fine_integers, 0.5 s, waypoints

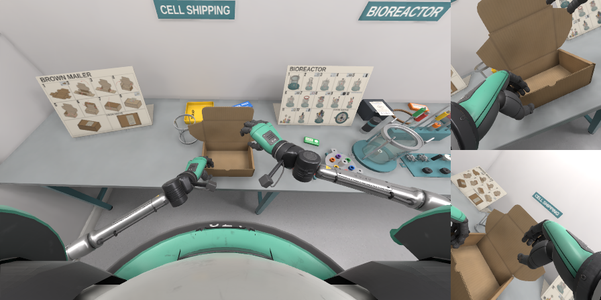R 419 -79 219, 55 28 -79, 62 50 61, 28, tips 15 25 125, 21 68 125, 4 68 125, -12 69 122, -27 71 109. L 366 63 70, 22 -33 -92, -97 2 -24, 28, tips 15 -25 124, 21 -68 126, 4 -68 125, -13 -68 122, -33 -73 109. Base. Head 0 54. Camera 80 0 640, 57 0 -82, 0 -100 0
41921,-7920,21890,11896,23728,7368,2777,1467,2539,12456,2093,6835,12550,382,6798,12522,-1233,6860,12194,-2741,7121,10922,36598,6265,6985,20632,-21970,6154,2802,1519,-2510,12387,2079,-6823,12563,412,-6801,12525,-1258,-6763,12198,-3310,-7285,10910,0,0,0,-3,9482

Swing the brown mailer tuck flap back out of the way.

42910,-7432,27592,16412,24810,6467,2778,1474,2459,12427,2093,6858,12481,434,6861,12596,-1235,6857,12197,-2746,7105,10921,36603,6283,6306,20487,-21792,6045,2794,1532,-2496,12390,2090,-6879,12523,423,-6760,12526,-1458,-6963,12198,-2152,-6967,10788,-4,-6,-2,-7,9481
